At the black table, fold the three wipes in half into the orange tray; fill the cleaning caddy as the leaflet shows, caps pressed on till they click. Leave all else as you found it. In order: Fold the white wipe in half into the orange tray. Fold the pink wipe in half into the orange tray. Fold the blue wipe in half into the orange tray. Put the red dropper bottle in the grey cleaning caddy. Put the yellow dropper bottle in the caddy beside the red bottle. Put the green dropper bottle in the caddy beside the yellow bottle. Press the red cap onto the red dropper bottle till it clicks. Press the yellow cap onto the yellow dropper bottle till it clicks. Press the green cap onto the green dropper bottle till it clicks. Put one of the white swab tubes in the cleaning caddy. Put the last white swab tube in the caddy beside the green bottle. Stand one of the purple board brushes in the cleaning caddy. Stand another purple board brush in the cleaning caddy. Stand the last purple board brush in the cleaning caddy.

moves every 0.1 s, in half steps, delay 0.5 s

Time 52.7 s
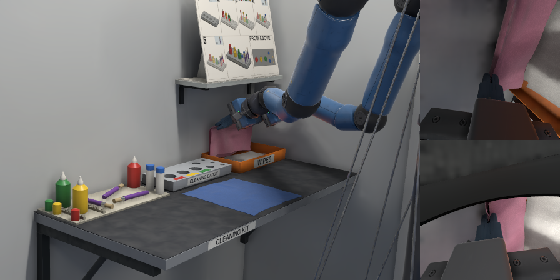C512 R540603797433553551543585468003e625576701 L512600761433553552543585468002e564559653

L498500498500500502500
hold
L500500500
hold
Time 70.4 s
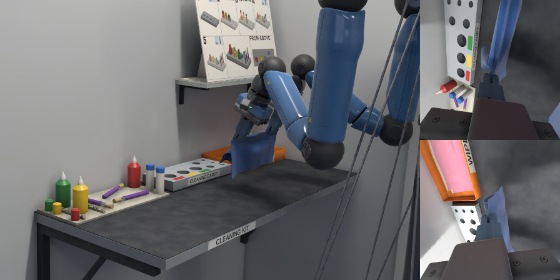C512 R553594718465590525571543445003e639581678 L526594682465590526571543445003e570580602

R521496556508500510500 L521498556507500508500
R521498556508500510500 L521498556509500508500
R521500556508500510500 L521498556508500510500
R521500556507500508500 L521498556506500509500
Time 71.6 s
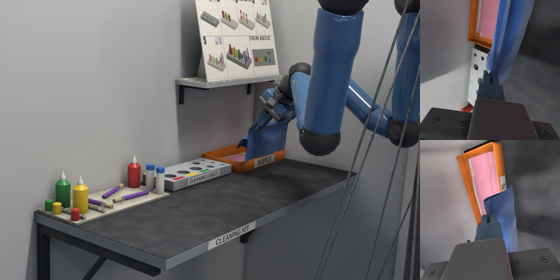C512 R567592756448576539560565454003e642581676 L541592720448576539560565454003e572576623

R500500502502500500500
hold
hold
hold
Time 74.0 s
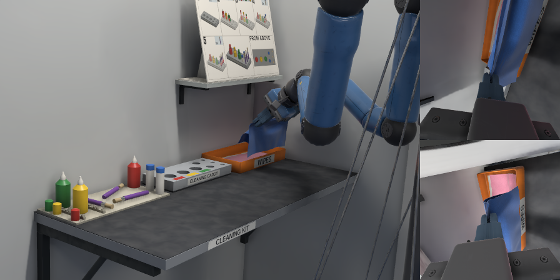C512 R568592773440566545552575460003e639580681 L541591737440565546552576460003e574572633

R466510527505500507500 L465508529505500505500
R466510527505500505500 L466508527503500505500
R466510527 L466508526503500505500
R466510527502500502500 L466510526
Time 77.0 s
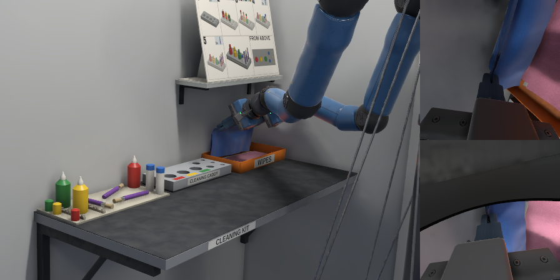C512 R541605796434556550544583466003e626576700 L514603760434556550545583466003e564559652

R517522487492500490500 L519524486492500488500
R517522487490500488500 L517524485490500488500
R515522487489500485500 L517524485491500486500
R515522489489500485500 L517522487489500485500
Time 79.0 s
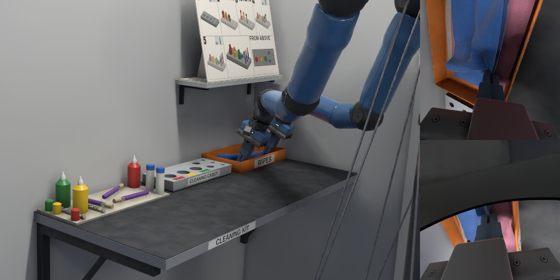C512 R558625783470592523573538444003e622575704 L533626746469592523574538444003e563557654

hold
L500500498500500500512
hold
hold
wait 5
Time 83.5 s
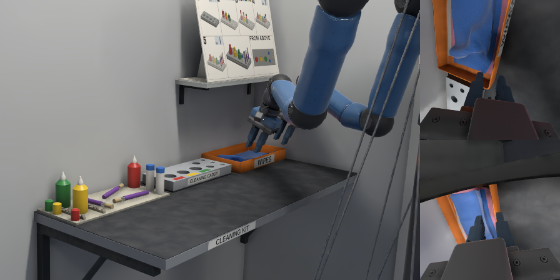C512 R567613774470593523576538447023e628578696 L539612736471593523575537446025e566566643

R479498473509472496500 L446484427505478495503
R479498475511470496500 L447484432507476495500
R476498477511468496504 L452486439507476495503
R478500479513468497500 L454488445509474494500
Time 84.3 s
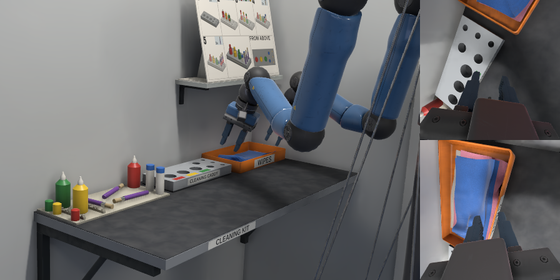C512 R558611763467591524592537486033e629579691 L517605706471593523590535475039e562576622

R473502490513468497500 L460490459509472494500
R473504490513468497500 L462492459508472493500
R473504490513468497504 L461492461508474493504
R471504492513468499500 L461492463509474496500
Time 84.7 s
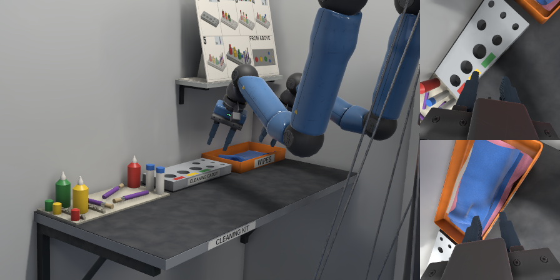C512 R552612759463590524593534514037e629579690 L508602695470592524595531497044e561577615

R471504494513468499500 L460494465509472496503
R473504494513468497500 L460494465509474494500
R471504494513468497503 L459496463509474494500
R469504493513468497500 L457498462509472494500
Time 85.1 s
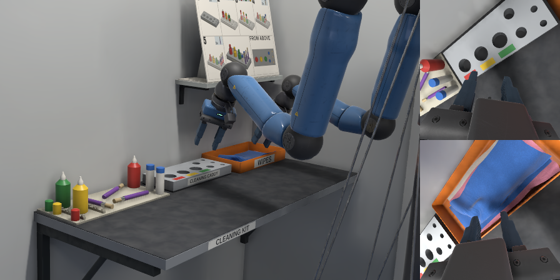C512 R546613757460588524587529540041e627579690 L499600686470592524595526520048e560578612

R471506494515468499500 L456500466509472494503
R468506495516468501500 L453500470509472494500
R468508497516468501500 L449500473511472494500
R465508499515468499500 L444500476511474494500
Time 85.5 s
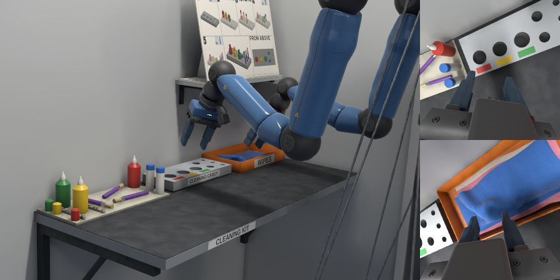C512 R540614756456587522575522563044e625578691 L490599678469592525589519541051e558578610

R464510498515470499500 L443504478509474494503
R465508501514472501500 L445504480509474494500
R469508502512474501500 L448502483507476495500
R475506503510478500500 L460500487507482497500
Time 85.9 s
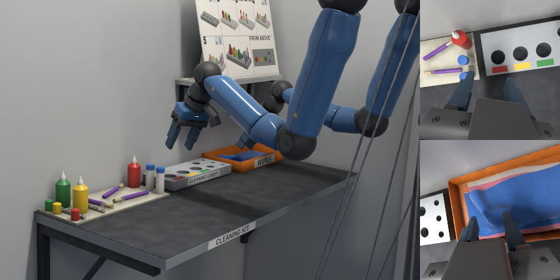C512 R532615755451585520556513582044e623577693 L479599671468591526579511560054e554577609

R483504503508484500500 L471502492505486497500
R492502500504492501500 L485500495502492498500
hold
hold
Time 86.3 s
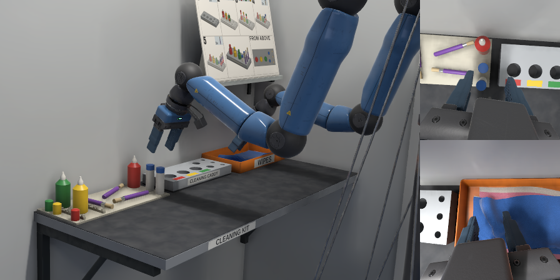C512 R525618755447583518537503593044e618576695 L466600667467591526566502575057e548576611

L502500500
hold
hold
R496504499
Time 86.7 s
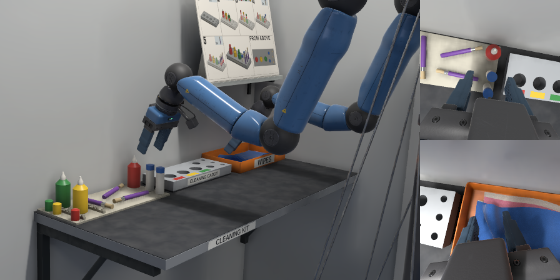C512 R522619755446582517529500596044e617575696 L462600666467591526561500579057e546575611

R494510501
R491516502
R489520504
R487522503
R487522503
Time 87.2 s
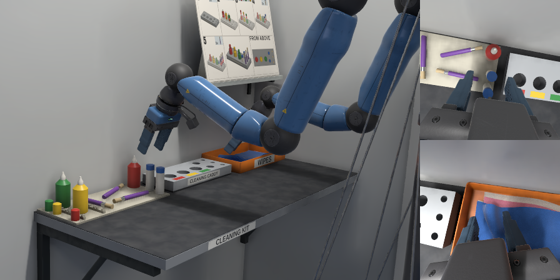C512 R522619755446582517530500595044e617575696 L463600666467591526561500579057e546575611

R489516504
R493510503
R498506500
hold
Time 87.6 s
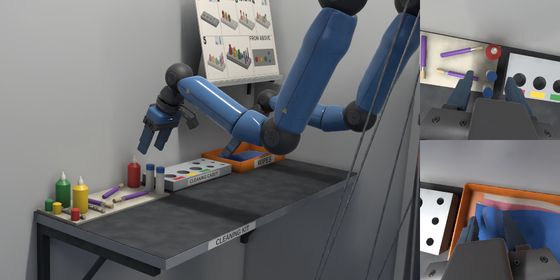C512 R519623756446582517530500595044e615574697 L463600666467591526561500579057e546575611

hold
R500500500500502500484
hold
hold
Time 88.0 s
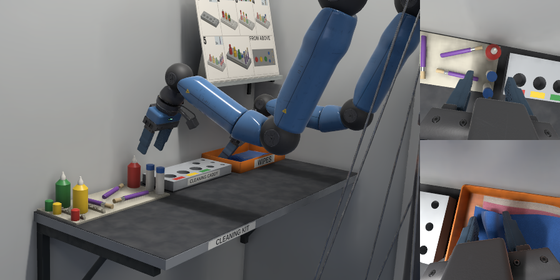C512 R517626756446582517530500596044e613574698 L463600666467591526561500579057e546575611

hold
hold
hold
R500498500500500500490
R500498500500500500490
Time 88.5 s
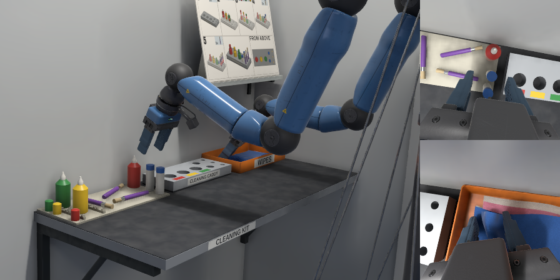C512 R517626756446582517531500595039e613574698 L463600666467591526561500579057e546575611

R500500500502500500494
hold
hold
hold
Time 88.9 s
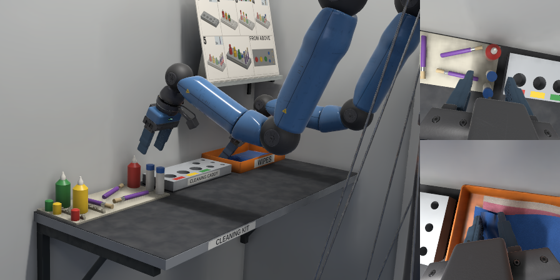C512 R517626756446582517531500595022e613574698 L463600666467591526561500579057e546575611

R500498500500500500494
R500498500500500500494
hold
hold
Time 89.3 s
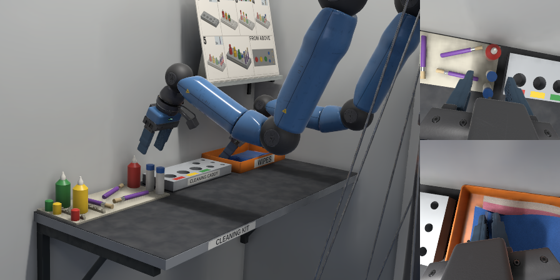C512 R517626756446582518531499595012e613574698 L463600666467591526561500579057e546575611

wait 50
R500496500500500502500
R498494500499502504500
R498490502501504504500
R496486501501504504500
R494486501501506506500
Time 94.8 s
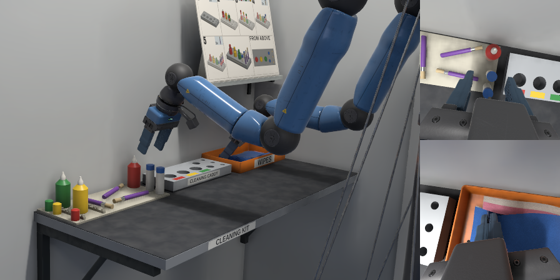C512 R517626756446582518531499595003e613574698 L463600666467591526561500579057e546575611

R491486502503508507500
R491490502503508507500
R491494502501508506500
R491496502501510504500
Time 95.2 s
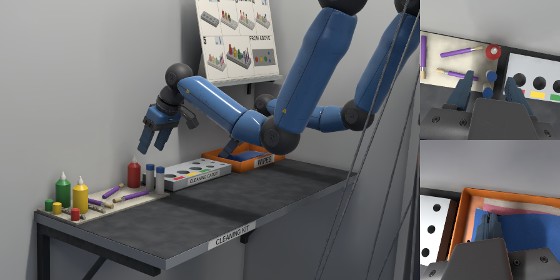C512 R517624757444580519533500595003e614574698 L463600666467591526561500579057e546575611

R491496504504512503500
R491496504504512503500
R491496504502512502500
R491498504502510502500
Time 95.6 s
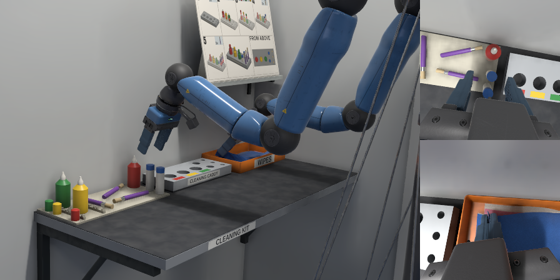C512 R515622757441577524538501592003e615575697 L463600666467591526561500579057e546575611

R491498504501508504500
R493498505500508502500
R495498503500506500500
hold
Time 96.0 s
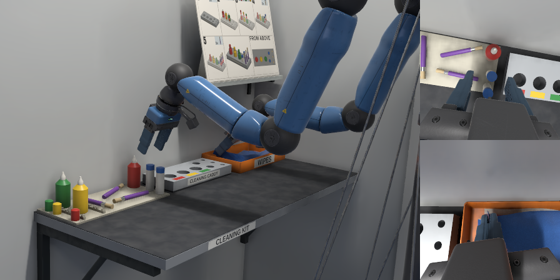C512 R513621758442576531547500588003e614574696 L463600666467591526561500579057e546575611

hold
R500500500
hold
hold
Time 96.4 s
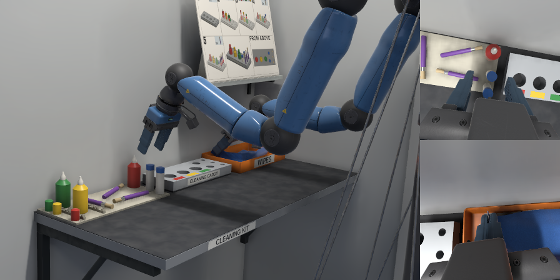C512 R511621759443575534552501586003e612574696 L463600666467591526561500579057e546575611

R500502500500502500500
R502506500
R504508501498504498500
R506510501497506495500
R504512499497504493500
R504512499497504493500
R502508500497504495500
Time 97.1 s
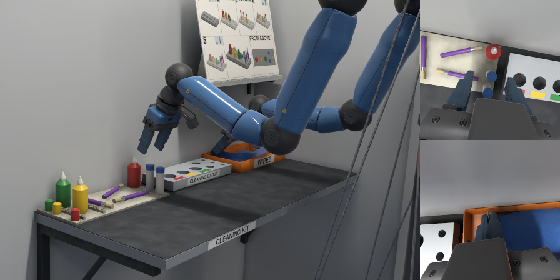C512 R511622759443575535552500585003e612574696 L463600666467591526561500579057e546575611

R502506502498504498500
hold
hold
hold
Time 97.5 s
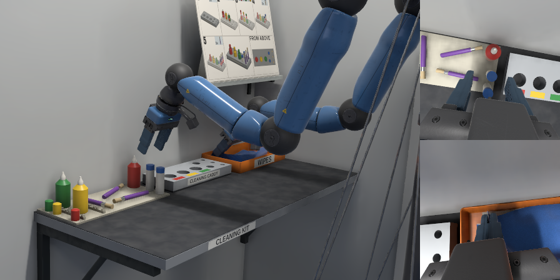C512 R512624759447577535555500583003e611573696 L463600666467591526561500579057e546575611

hold
R500500498500500500523
hold
hold
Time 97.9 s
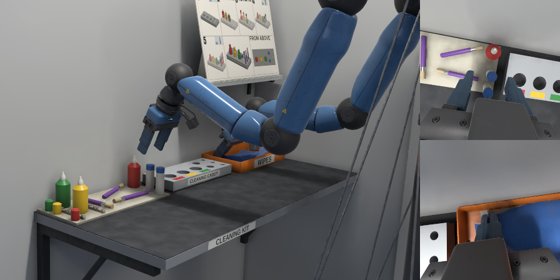C512 R512625759449579535557500582003e610573697 L463600666467591526561500579057e546575611

hold
hold
hold
hold
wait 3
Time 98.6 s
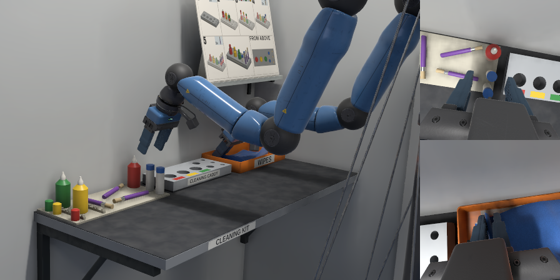C512 R512625759449579535557500582026e610573697 L463600666467591526561500579057e546575611

R504488501
R510476500500500502504
R519468498
R528462494500500500507
R535462487498500498500
R542466484498502498500
